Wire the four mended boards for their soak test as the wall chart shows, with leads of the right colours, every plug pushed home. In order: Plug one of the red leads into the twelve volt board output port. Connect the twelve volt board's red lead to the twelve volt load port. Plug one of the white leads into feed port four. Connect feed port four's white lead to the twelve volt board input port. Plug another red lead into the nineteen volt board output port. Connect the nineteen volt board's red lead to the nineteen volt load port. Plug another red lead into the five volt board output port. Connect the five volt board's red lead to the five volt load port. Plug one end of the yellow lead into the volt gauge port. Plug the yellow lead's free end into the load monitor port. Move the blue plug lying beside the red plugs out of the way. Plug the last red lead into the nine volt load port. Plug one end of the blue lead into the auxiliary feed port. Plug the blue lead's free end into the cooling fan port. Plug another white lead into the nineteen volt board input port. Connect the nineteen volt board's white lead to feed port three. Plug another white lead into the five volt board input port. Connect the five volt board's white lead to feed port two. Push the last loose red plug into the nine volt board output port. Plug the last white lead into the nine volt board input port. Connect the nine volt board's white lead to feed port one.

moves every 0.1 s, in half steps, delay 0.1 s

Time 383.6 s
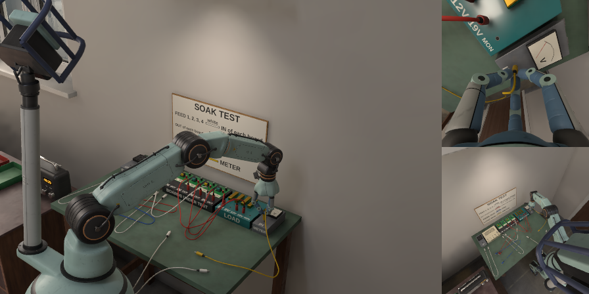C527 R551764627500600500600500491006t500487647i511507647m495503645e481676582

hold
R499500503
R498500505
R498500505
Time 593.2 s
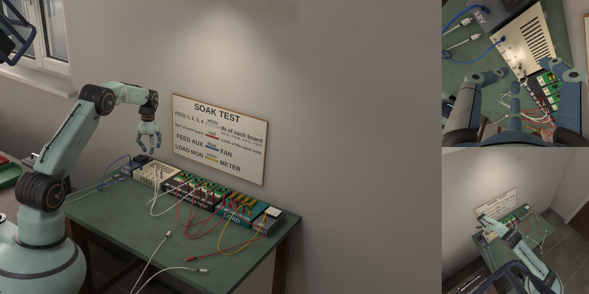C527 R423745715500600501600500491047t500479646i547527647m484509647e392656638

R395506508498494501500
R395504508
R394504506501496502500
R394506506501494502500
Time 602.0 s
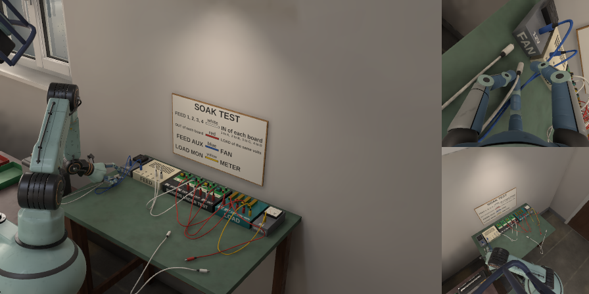C527 R385780706555562557584461462018t500493646i531518650m494505646e360659646

Ri489494499
Ri490494498
Ri490494498
Ri490494498
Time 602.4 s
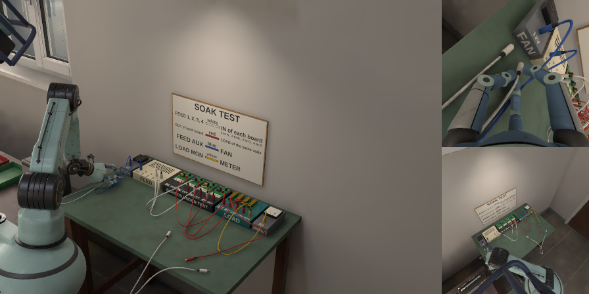C527 R385780706555562557584461462009t500493646i519511649m494505646e360659646

Ri490494497
R500498500i491495497
R500496500i489494496
R500496500t500502499i489495496m503499499
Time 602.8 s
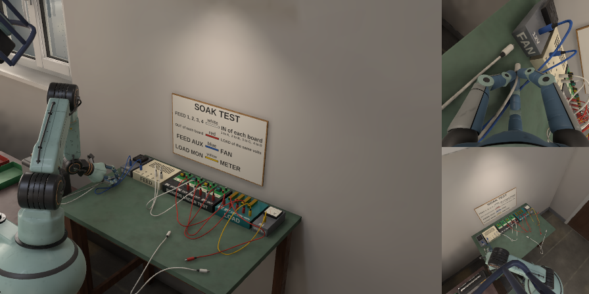C527 R385780706555562557584461462002t500493646i511506647m493503646e360659646

R500492500t500503499m504499498
R497480499499500503500t500504498m506499497
R497466497501498506500t500505498m508500497
R497456497502494510500t500506497m510500495
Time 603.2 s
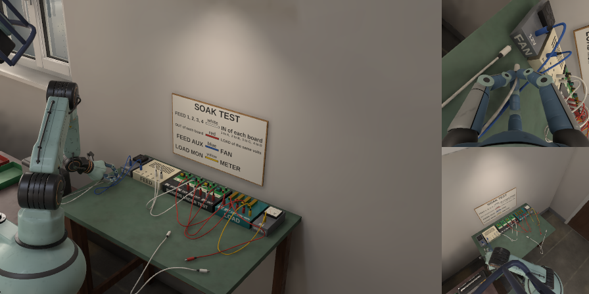C527 R385777706554562557584462462001t500493646i509505648m493503646e360657644

R497452497501492513500m512500495
R498452496501494513500
R497448499501492513500
R497448497501492513500
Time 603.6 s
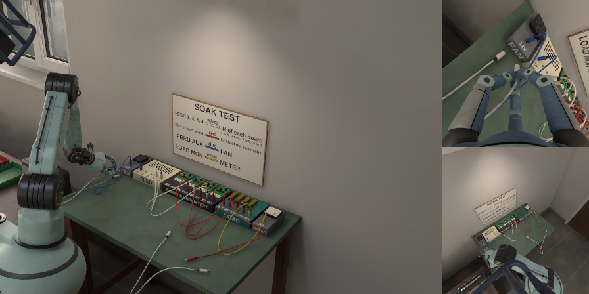C527 R384766706545566560589470466001t500494646i510506648m493504646e364646636

R497446497503492512500
R498444496503492512500
R498442496502490510500
R501440491502490510500
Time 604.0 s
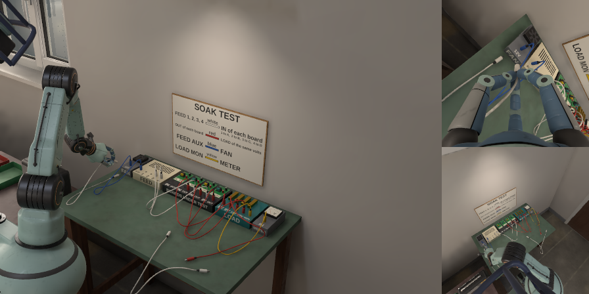C527 R383754705535568564594479471001t500494646i510506648m493504646e367636625

R507434486503492512500
R515428478501492513500
R525420467500490511500
R539422455498492510500
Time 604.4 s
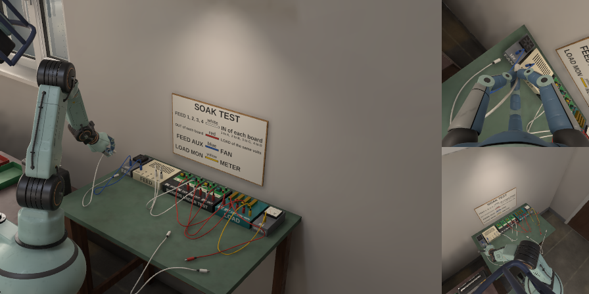C527 R385739701525570567597487478001t500494646i510506648m493504646e370627610

R549432446495496509500
R549454453493500505500
R549472462493502503500
R544486470493502503500
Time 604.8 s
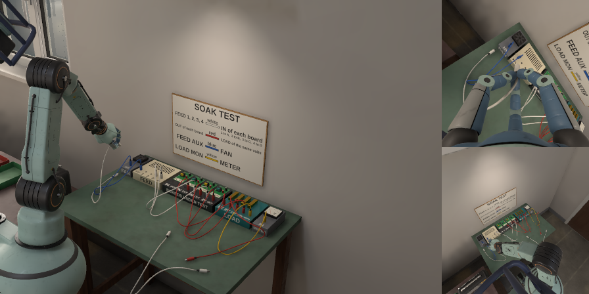C527 R394726691519573566598492481001t500494646i510506648m493504646e371620590

R540492476494502502500
R525498487
R509502496
hold
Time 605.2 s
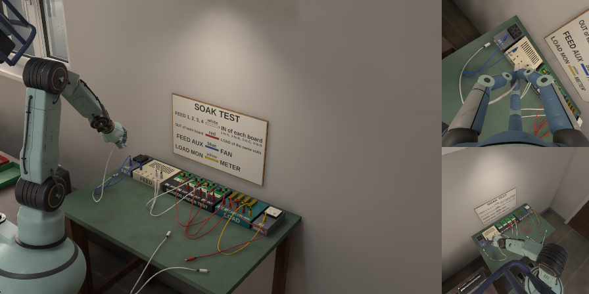C527 R401724687518575563598493480001t500494646i510506648m493504646e371619585

hold
hold
hold
R530510500492500501500
R561522500484498503500
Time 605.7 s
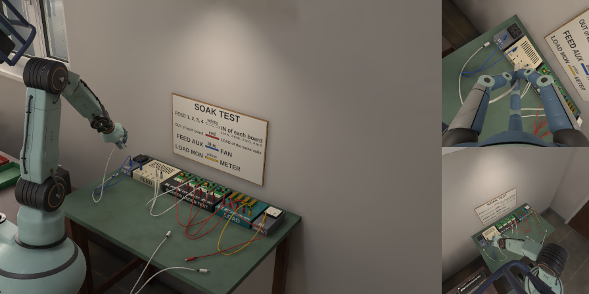C527 R401725686518575563598493480001t500494646i510506648m493504646e371619586

R581528500478500505500
R589530499475500507500
R594532496475500507500
R595534498474498505500
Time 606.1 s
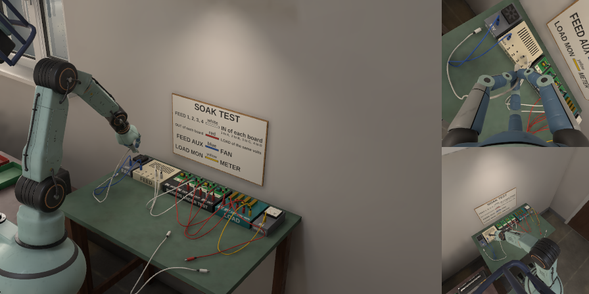C527 R416730686515584552598494482001t500494646i510506648m493504646e377622594

R596534500474498505500
R594534501474500505500
R593534499476500504500
R593532499476498504500
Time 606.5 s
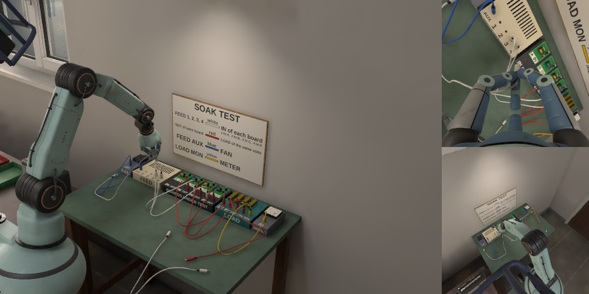C527 R437738685510593534599496484001t500494646i510506648m493504646e389630606

R594532501474498505500
R594534501474500505500
R577536502478500505500
R543536503484496503500
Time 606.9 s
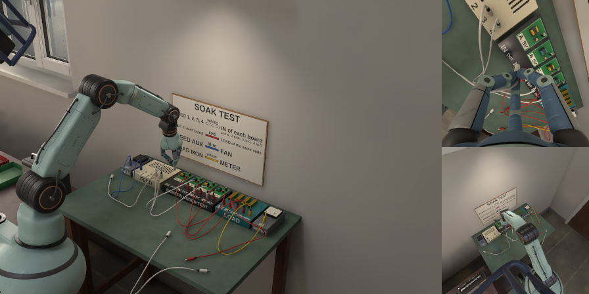C527 R458745685505599515599497486001t500494646i510506648m493504646e403643618

R517536504486494502500
R504536505488496503500
R502540506490496502500
R503546503492498501500
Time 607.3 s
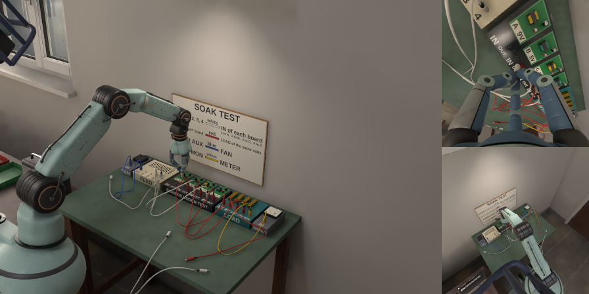C527 R464753685501600504599499490001t500494646i510506648m493504646e410654624

R500540500
R500520500
R500504500500498500500
R500500500
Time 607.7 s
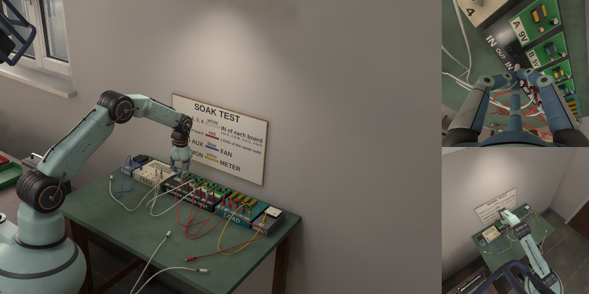C527 R464761685501600500600499491001t500494646i510506648m493504646e412659627

hold
R498502501t500499500m502499498
R495504504m503498497
R496506506m505497496
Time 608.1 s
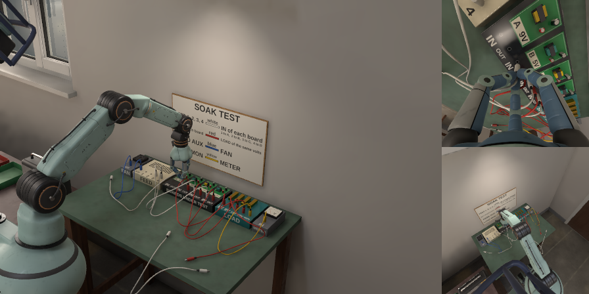C527 R464761685500600500600500491001t500494646i510506648m493504646e412659627

Rt500502499m507498496
Rt500504498m510498495
Rt500505498m512499495
hold
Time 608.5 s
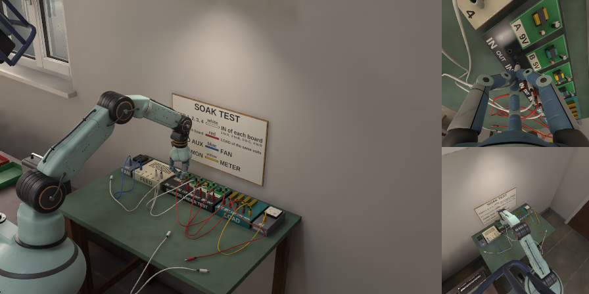C527 R463762686500600500600500491001t500492646i509505648m492503646e412660628

R498502501
R496502502
R498504501
R499508498
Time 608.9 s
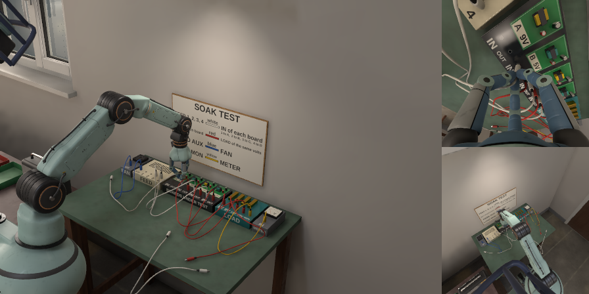C527 R463762686500600500600500491001t500493646i509505648m493503646e412660628

R501510497
R501508497
R500506500
hold
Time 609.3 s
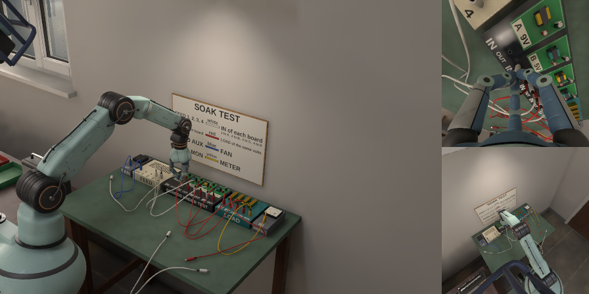C527 R463764686501600500600499491001t500493646i509505648m493503646e412660628

R502502499
R505502502
R506502504
R506504504
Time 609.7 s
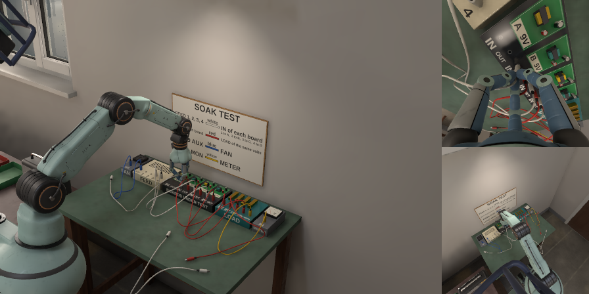C527 R463764686501600500600499491001t500493646i509505648m493503646e412661628

R505504502
Rt500501499m503500499
R503502501m504500498
Rt500502498m506500497
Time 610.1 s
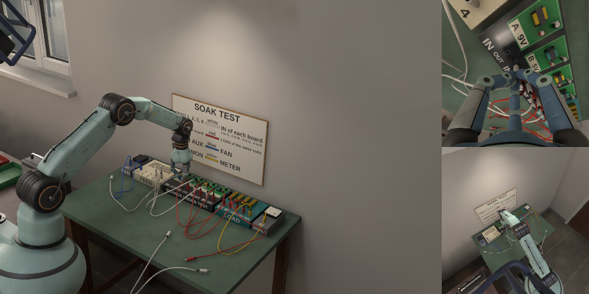C527 R464764686500600500600500491001t500493646i509505648m492503646e413662629

Rt500504498m509500496
R500504500t500505498m511500496
R500510500t500506498m513501495
R500514500
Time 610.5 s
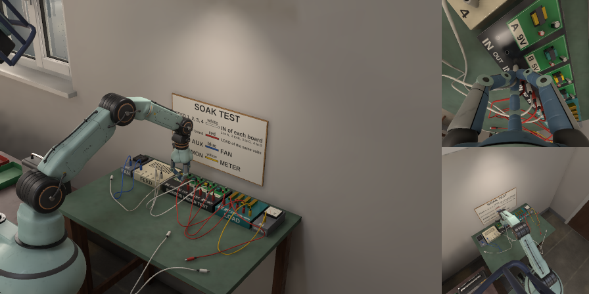C527 R464764686500600500600500491001t500493646i509505648m492503646e413662629

R500514500
R499514498
R499514498
R500516500
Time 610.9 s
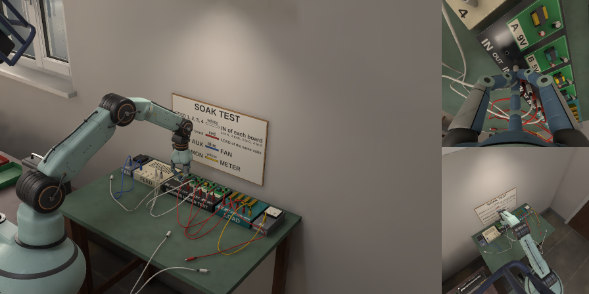C527 R464765686501600500600499491001t500494646i509506648m493504646e413662629

R500516500
R500516500t500499500m503498499
R499518498m504497498
R499518498t500499500m505497498
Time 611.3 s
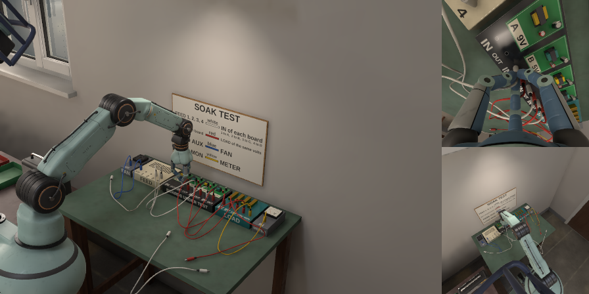C527 R465766687501600501600499491001t500494646i509506648m493504646e413663629

R500514500m508498497
R500514500t500503498m510500496
R500516500t500506498m512501496
R500516500
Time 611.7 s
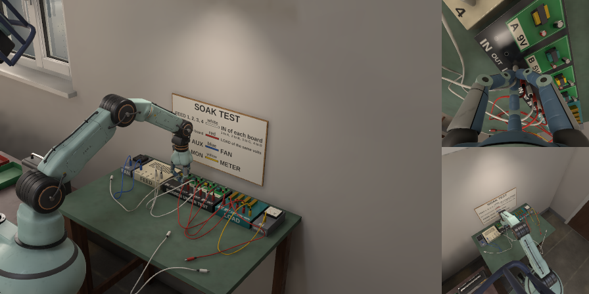C527 R465767686501600500600499491001t500492646i509504647m492502646e413663629

hold
Rt500502499m503501499
Rt500503498m504502499
Rt500505497m506503498
R499510498t500506497m509503498
R499500498t500507497m511504497
R500494500t500508496m513503496
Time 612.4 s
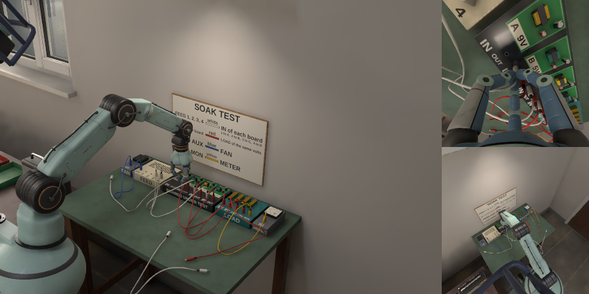C527 R464767686501600500600499491001t500493646i509505647m492503646e413663629

R502496499
R502498499
hold
hold
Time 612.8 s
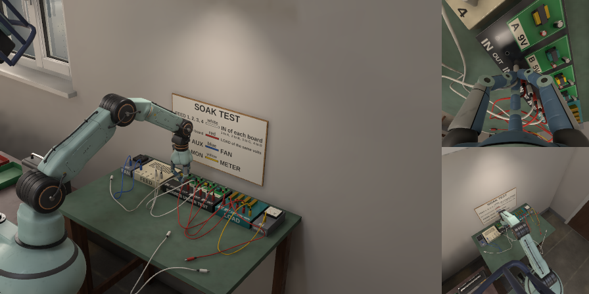C527 R464766686500600500600500491001t500495645i509506648m493504647e413663629

Rt500490500i506504500m493504500
Rt500492499i507504500
Rt500491499
Rt500488501i508504500m492504500
Rt500491502i508504500m495502500
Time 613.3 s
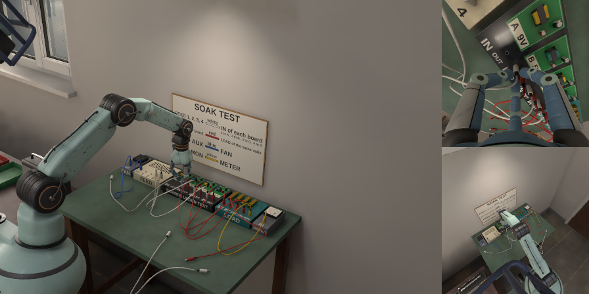C527 R465766686500600500600500491014t500487644i515510648m488508647e413663629

Rt500495502i509504500
Ri509505500
Ri510505500
Rt500501500i510506500
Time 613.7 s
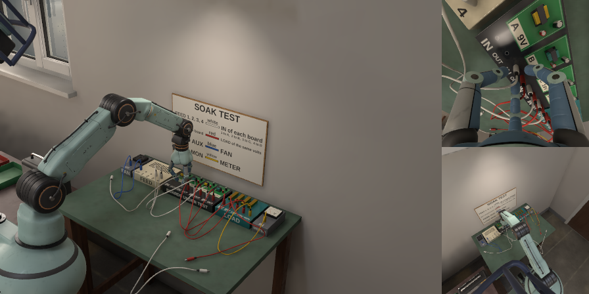C527 R464766686501600500600500491030t500478646i524514648m484509646e413663629

Ri511506500
Ri511506499
Ri511506499
R501494502i510506499
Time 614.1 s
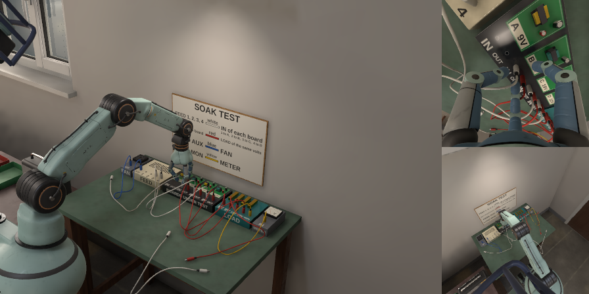C527 R464766686500600500600500491039t500479646i537521648m484509646e413663629

R509470511
R515442524
R507420525
R488416523500496500500
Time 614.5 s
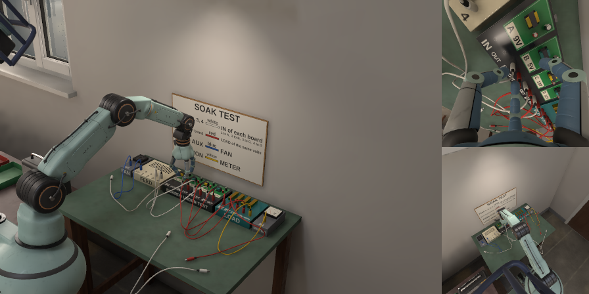C527 R466759689500600500600500491046t500479646i546527647m483509646e413663629

R449438522500488500500
R413472525500484500500
R397494525498482501500
R392500522499480503500
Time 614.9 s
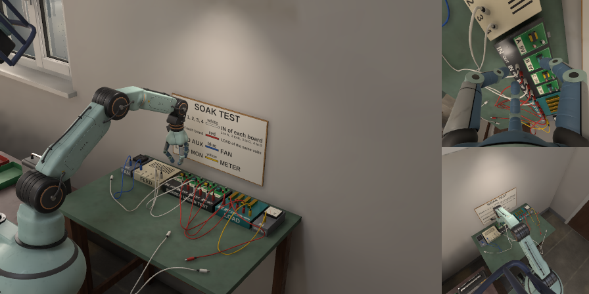C527 R456746694501600500600499499047t500479646i547527647m483509646e406655628

R394502522501478502500
R394500522500478500500
R394500522498478501500
R397502523499480503500
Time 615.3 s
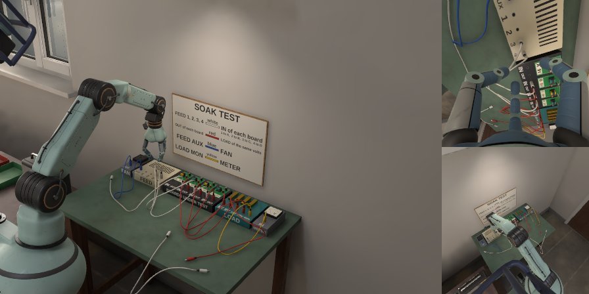C527 R432746699501600500599499515047t500479646i547527647m483509646e395648629

R395502523501478502500
R397502523501478502500
R394500522501476502500
R394502522501476502500
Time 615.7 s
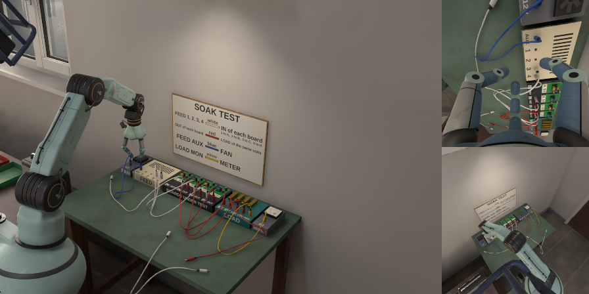C527 R410747704500600500595500531047t500479646i547527647m483509646e385645630

R394504522498478501500
R397510523498478501500
R411534521501480502500
R428562516501484502500
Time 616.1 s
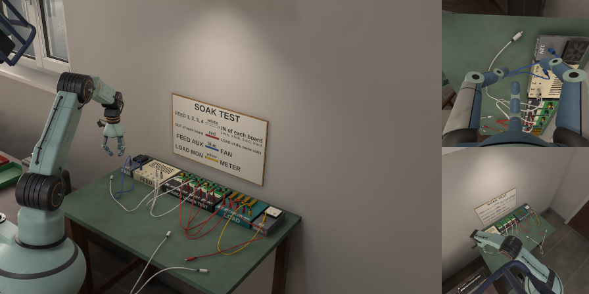C527 R386748709500600499588500547047t500479646i547527647m483509646e376645633

R460586508501490502500
R489596500
R514580487
R526556480
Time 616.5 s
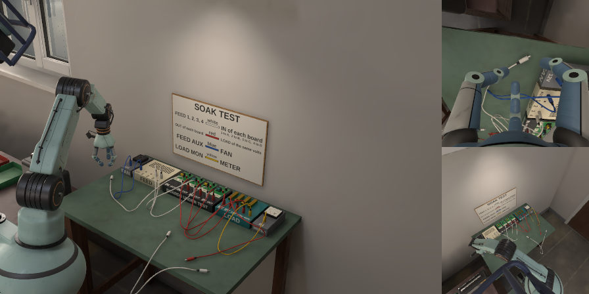C527 R376765711500600499584500554047t500479646i547527647m483509646e373652640

R520528487
hold
R500500500500498500500
hold
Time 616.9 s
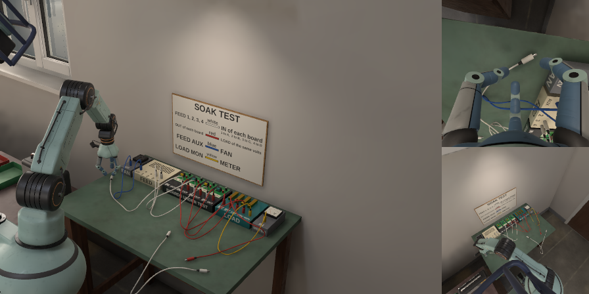C527 R380773708499600500584501554047t500479646i547527647m483509646e375655642

hold
R501520497499498498500
R500540496497494499500
R500538496
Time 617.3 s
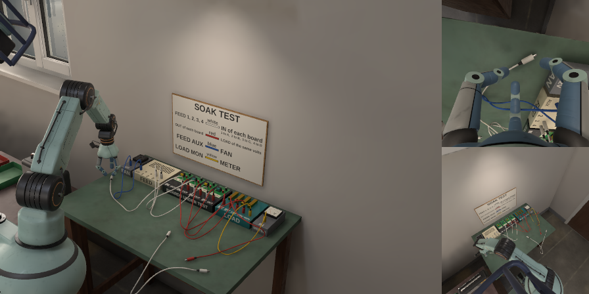C527 R380774708500600500583500556047t500479646i547527647m483509646e375656642

R501526497
R500518500
R499510503
R500508504
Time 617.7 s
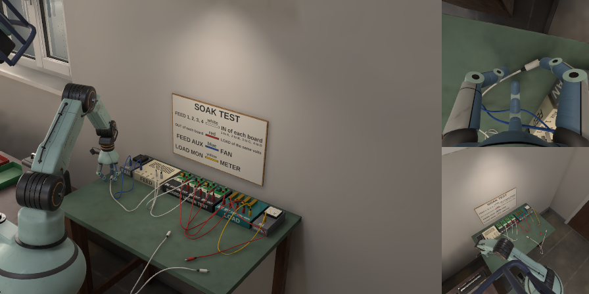C527 R380781708500600499582501557047t500479646i547527647m483509646e375659645

R500508504
R501506502
hold
Ri500499499
